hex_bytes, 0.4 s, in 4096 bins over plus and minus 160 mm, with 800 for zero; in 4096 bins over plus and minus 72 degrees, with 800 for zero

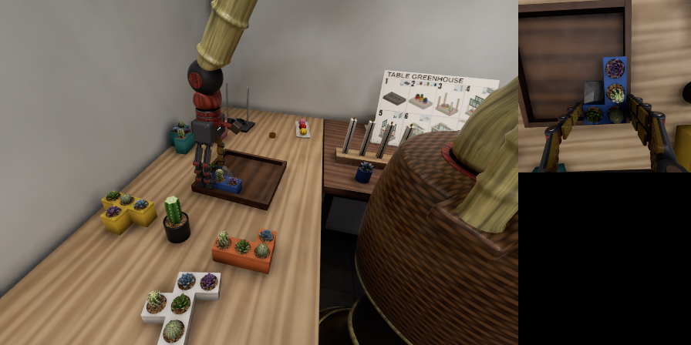R -120 421 590, 0 100 0, -32 0 -95, 89. Base. Camera 464, 2 57 82, 100 -4 0

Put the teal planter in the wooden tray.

7FA7FF685800800800533800800800
